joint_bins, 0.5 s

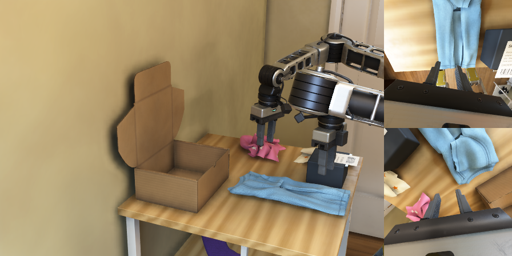R joints 102 32 -108 93 -83 79 -90, 483 -137 121, 4 -3 -100, 51 86 0, 37. L joints 105 18 -104 123 97 -75 79, 290 19 120, 0 0 -100, -40 -92 0, 36. Torso joints 359. Base. Camera 288 1230 652, 29 -90 -34, -95 -30 0

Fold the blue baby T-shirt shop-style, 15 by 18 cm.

123 105 133 110 130 130 118 86 130 142 125 139 127 127 138 84 128 128 128 115
